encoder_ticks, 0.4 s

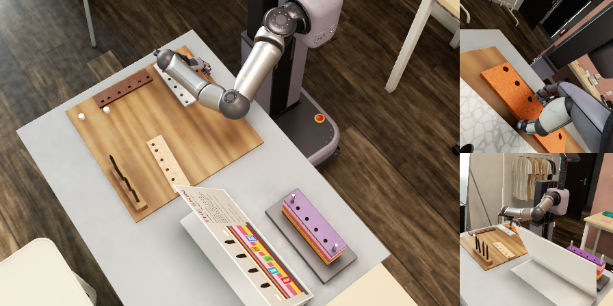R joints 77 58 -66 114 65 -87 101, -104 -371 20, 0 0 -100, 2 100 0, 49, tips 14 9 105, 17 71 105, 3 70 105, -11 70 102. Torso joints 736. Base. Camera 865 -874 1576, -37 24 -90, 58 81 -2
2927,2705,1296,3346,2789,1060,3199,49,14,9,105,17,71,105,3,70,105,-11,70,102,736,0,0,2048

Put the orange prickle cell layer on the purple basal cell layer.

2928,2602,1197,3416,2769,1001,3119,34,13,30,102,17,60,104,3,64,104,-10,65,102,736,0,0,2048
